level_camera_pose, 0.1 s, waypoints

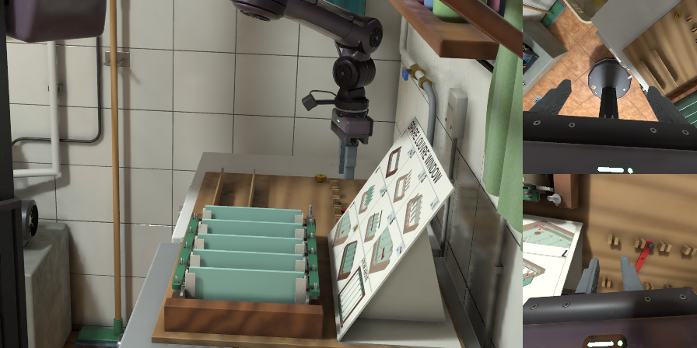R 195 531 1625, 0 100 0, -19 0 98, 30. L -143 190 2022, 0 100 0, 68 0 -74, 110. Base. Camera 669, 1 32 95, 100 -4 0
R549633656500600500481500598030 L464548755500600500568500426110 B500500500

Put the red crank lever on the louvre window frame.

R553634663500600500495500600030 L464547755500600500568500426110
